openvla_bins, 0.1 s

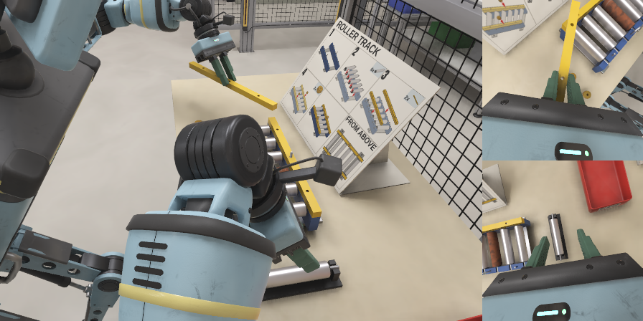R 83 115 467, 49 59 64, 20 64 -74, 55. L -36 -228 949, 42 89 16, -71 43 -56, 18. Base. Camera 564, 4 -76 -65

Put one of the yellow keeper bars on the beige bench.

128 128 128 128 128 128 127 128 125 141 129 122 122 24 128 128 128
